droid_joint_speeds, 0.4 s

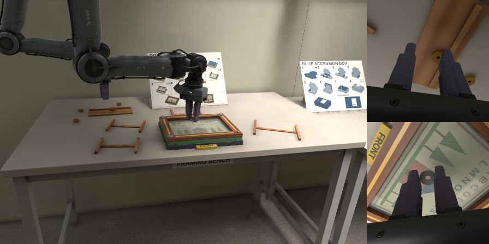R joints -7 -2 15 99 2 -93 -34, 379 -339 97, 0 0 -100, -30 96 0, 21. L joints -22 13 -30 115 13 -89 5, 252 129 97, 0 0 -100, 26 97 0, 34. Torso joints 638. Base. Camera -344 -1072 485, 63 68 -37, 74 -67 3

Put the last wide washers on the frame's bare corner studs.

[0.58, 0.20, 0.39, -0.68, -0.69, 0.06, -1.04, 0.88, 0.00, 0.00, 0.00, 0.00, 0.00, 0.00, 0.00, 0.64, 0.000, 0.000, 0.000, 0.000]
